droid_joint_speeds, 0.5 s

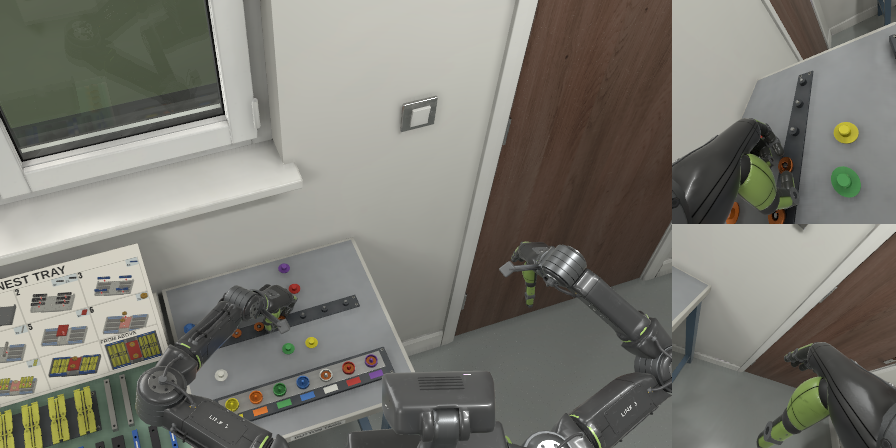R joints 97 63 -60 114 -101 98 -133, 452 -279 1039, 0 0 -100, 100 0 0, 96, tips 15 -12 123, 21 106 124, 4 106 125, -13 107 122, -28 104 102. L joints 103 60 -116 97 100 -39 -8, 527 261 811, -1 0 -100, -77 64 1, 12, tips 17 -27 106, 18 -66 108, 6 -43 74, -10 -40 66, -21 -39 60. Torso joints 291. Base. Camera -444 207 2406, 62 -5 -78, -8 -100 0

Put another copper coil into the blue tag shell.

[0.00, 0.00, 0.00, 0.00, 0.00, 0.00, 0.00, 0.00, 0.000, 0.000, 0.000, 0.000, 0.000, 0.000, 0.000, 0.000, 0.000, 0.000, 0.000, 0.000, 0.000, 0.000, 0.000, 0.00, 0.00, 0.00, 0.00, 0.00, 0.00, 0.00, 0.93, 0.000, 0.000, -0.002, -0.001, 0.009, -0.001, 0.000, 0.000, 0.000, 0.000, 0.000, 0.000, 0.000, 0.000, 0.000, 0.000, 0.000, 0.000, 0.000]
